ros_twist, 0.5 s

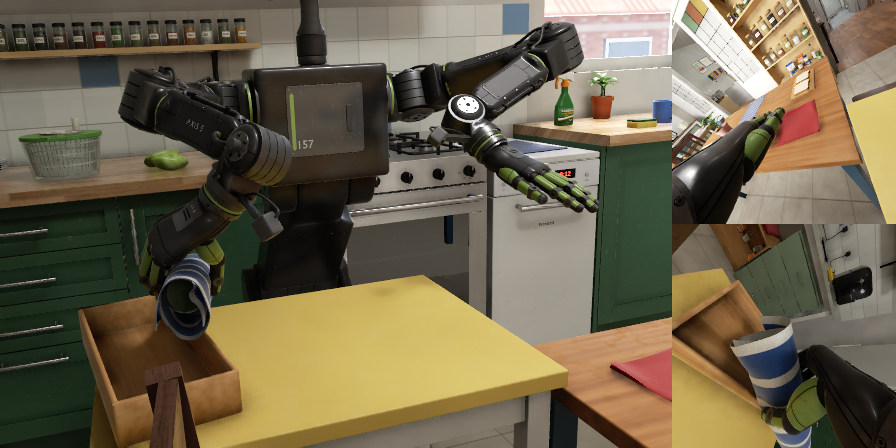R 526 -338 115, -49 2 -87, 7 -100 -6, 47, tips 22 11 124, 20 72 126, 3 74 127, -12 71 122, -28 64 109. L 502 215 132, 20 8 -98, -89 -41 -21, 29, tips 56 -104 74, 27 -144 97, 4 -153 102, -18 -145 97, -40 -120 89. Base. Camera 1360 -377 395, -93 29 -24, 31 95 -5

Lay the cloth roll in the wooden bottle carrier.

right_twist: {linear: {x: -0.001, y: 0.000, z: 0.022}, angular: {x: 0.01, y: 0.01, z: 0.03}}
right_gripper: {position: 0.032}
right_thumb: {thumb_x: 0.000, thumb_y: 0.000, thumb_z: 0.000}
right_index: {index_x: 0.000, index_y: 0.000, index_z: 0.000}
right_middle: {middle_x: 0.000, middle_y: 0.000, middle_z: 0.000}
right_ring: {ring_x: 0.000, ring_y: 0.000, ring_z: 0.000}
right_little: {little_x: 0.000, little_y: 0.000, little_z: 0.000}
left_twist: {linear: {x: 0.000, y: 0.000, z: 0.000}, angular: {x: 0.00, y: 0.00, z: 0.00}}
left_gripper: {position: 0.029}
left_thumb: {thumb_x: 0.000, thumb_y: 0.000, thumb_z: 0.000}
left_index: {index_x: 0.000, index_y: 0.000, index_z: 0.000}
left_middle: {middle_x: 0.000, middle_y: 0.000, middle_z: 0.000}
left_ring: {ring_x: 0.000, ring_y: 0.000, ring_z: 0.000}
left_little: {little_x: 0.000, little_y: 0.000, little_z: 0.000}
cmd_vel: {linear: {x: 0.000, y: 0.000}, angular: {z: 0.000}}
